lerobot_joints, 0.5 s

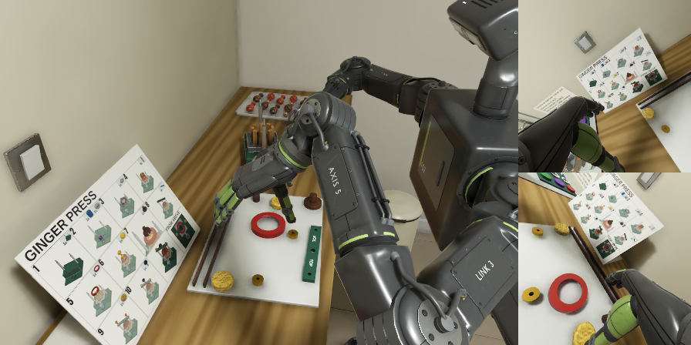R joints 87 61 -99 124 51 -55 51, 458 -185 105, 5 -3 -100, 91 41 4, 96, tips 15 -16 122, 21 109 122, 4 110 124, -12 110 120, -28 108 100. L joints 90 51 -59 121 71 -102 62, 449 196 307, 0 0 -100, -100 0 0, 96, tips 15 12 123, 21 -106 124, 4 -106 125, -13 -107 122, -28 -104 102. Torso joints 436. Base. Camera 385 726 736, 9 -84 -54, -99 -11 -1
{"right_j1.pos": 87.5, "right_j2.pos": 60.9, "right_j3.pos": -99.0, "right_j4.pos": 124.0, "right_j5.pos": 51.0, "right_j6.pos": -55.1, "right_j7.pos": 51.0, "right_grip.pos": 100, "right_thumb_x.pos": 14.8, "right_thumb_y.pos": -15.8, "right_thumb_z.pos": 121.5, "right_index_x.pos": 21.0, "right_index_y.pos": 109.0, "right_index_z.pos": 122.2, "right_middle_x.pos": 4.1, "right_middle_y.pos": 110.0, "right_middle_z.pos": 123.7, "right_ring_x.pos": -12.3, "right_ring_y.pos": 110.3, "right_ring_z.pos": 119.8, "right_little_x.pos": -28.1, "right_little_y.pos": 107.7, "right_little_z.pos": 100.0, "left_j1.pos": 90.4, "left_j2.pos": 50.9, "left_j3.pos": -58.7, "left_j4.pos": 120.7, "left_j5.pos": 71.4, "left_j6.pos": -102.2, "left_j7.pos": 61.6, "left_grip.pos": 100, "left_thumb_x.pos": 15.0, "left_thumb_y.pos": 12.0, "left_thumb_z.pos": 123.1, "left_index_x.pos": 21.1, "left_index_y.pos": -105.6, "left_index_z.pos": 124.2, "left_middle_x.pos": 4.0, "left_middle_y.pos": -106.2, "left_middle_z.pos": 125.3, "left_ring_x.pos": -12.6, "left_ring_y.pos": -106.9, "left_ring_z.pos": 121.5, "left_little_x.pos": -28.2, "left_little_y.pos": -104.4, "left_little_z.pos": 102.2, "t1.pos": 436.2, "forward.pos": 0.0, "left.pos": 0.0, "turn_left.pos": 0.0}

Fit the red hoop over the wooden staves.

{"right_j1.pos": 79.4, "right_j2.pos": 47.4, "right_j3.pos": -98.7, "right_j4.pos": 121.0, "right_j5.pos": 40.0, "right_j6.pos": -63.2, "right_j7.pos": 71.4, "right_grip.pos": 100, "right_thumb_x.pos": 14.8, "right_thumb_y.pos": -16.0, "right_thumb_z.pos": 121.7, "right_index_x.pos": 21.0, "right_index_y.pos": 109.4, "right_index_z.pos": 123.0, "right_middle_x.pos": 4.1, "right_middle_y.pos": 110.1, "right_middle_z.pos": 123.8, "right_ring_x.pos": -12.4, "right_ring_y.pos": 110.4, "right_ring_z.pos": 119.2, "right_little_x.pos": -28.1, "right_little_y.pos": 107.6, "right_little_z.pos": 100.0, "left_j1.pos": 90.4, "left_j2.pos": 51.0, "left_j3.pos": -58.7, "left_j4.pos": 120.9, "left_j5.pos": 71.5, "left_j6.pos": -102.2, "left_j7.pos": 61.7, "left_grip.pos": 100, "left_thumb_x.pos": 15.0, "left_thumb_y.pos": 12.0, "left_thumb_z.pos": 123.1, "left_index_x.pos": 21.1, "left_index_y.pos": -105.6, "left_index_z.pos": 124.2, "left_middle_x.pos": 4.0, "left_middle_y.pos": -106.2, "left_middle_z.pos": 125.3, "left_ring_x.pos": -12.6, "left_ring_y.pos": -106.9, "left_ring_z.pos": 121.5, "left_little_x.pos": -28.2, "left_little_y.pos": -104.3, "left_little_z.pos": 102.2, "t1.pos": 436.7, "forward.pos": 0.0, "left.pos": 0.0, "turn_left.pos": 0.0}
